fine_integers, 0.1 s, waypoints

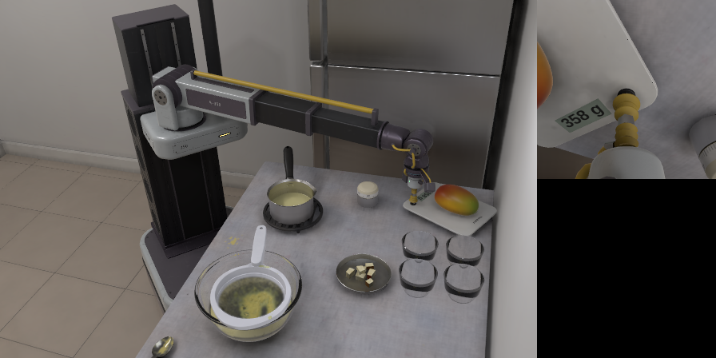R 754 469 30, 0 0 -100, 0 -100 0, 40. Camera 1809 -412 1031, -77 31 -56, 42 90 -8
75383,46940,3042,31401,-4,-23,4000

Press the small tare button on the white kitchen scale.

75390,46946,1226,31416,0,-1,4000
